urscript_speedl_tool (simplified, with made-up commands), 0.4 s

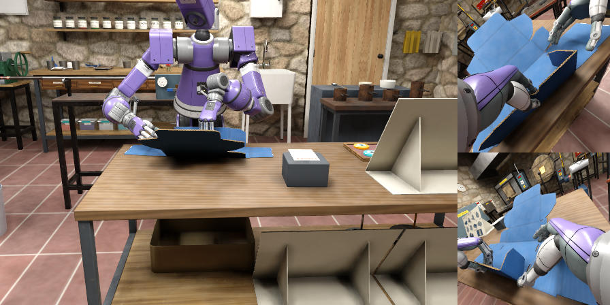R -251 364 1402, 88 46 5, 7 -2 -100, 94, tips 17 -12 122, 21 97 125, 4 96 125, -12 97 122. L -85 373 1448, 1 99 12, 28 -11 95, 0, tips 16 -39 124, 23 -53 125, 5 -50 125, -12 -46 120. Base. Camera 416, 0 29 96, 100 -1 0

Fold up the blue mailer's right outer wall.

right: speedl(in_tool([-0.056, 0.026, -0.202, -0.08, 0.05, -0.23]), a=5)
right: rq_move(15)
right: set_thumb([-0.005, 0.034, 0.010])
right: set_index([0.000, 0.000, 0.000])
right: set_middle([0.000, 0.000, 0.000])
right: set_ring([0.000, 0.000, 0.000])
left: speedl(in_tool([-0.006, -0.015, -0.092, 0.31, -0.06, -0.19]), a=5)
left: rq_move(255)
left: set_thumb([0.000, 0.000, 0.000])
left: set_index([0.000, -0.005, 0.003])
left: set_middle([0.000, 0.000, 0.000])
left: set_ring([0.000, 0.000, 0.000])
set_base([0.000, 0.000, 0.000])
